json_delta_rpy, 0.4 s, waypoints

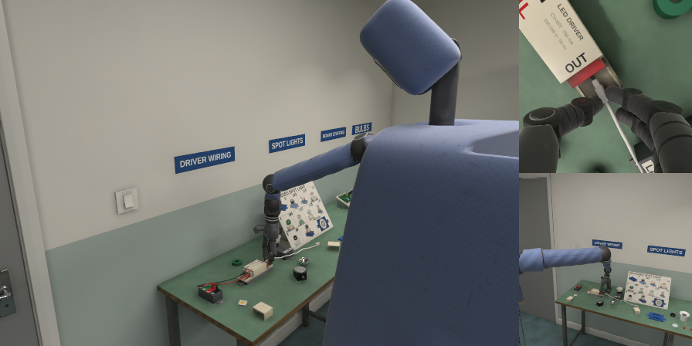R 922 -338 846, -1 9 -100, 89 -45 -5, 8, tips 0 -13 176, 15 8 177, -15 25 178. Base. Camera -215 597 1584, 77 -60 -22, -62 -79 -2

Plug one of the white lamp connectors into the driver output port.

{"arm": {"position": {"x": 0.3, "y": -1.3, "z": 0.0}, "rotation": {"roll": -0.1, "pitch": 0.0, "yaw": 0.0}, "grip": 0.00, "thumb": {"thumb_x": 0.0, "thumb_y": 9.8, "thumb_z": -2.9}, "index": {"index_x": 0.0, "index_y": -12.6, "index_z": -6.2}, "middle": {"middle_x": 0.0, "middle_y": -0.6, "middle_z": -0.2}}}
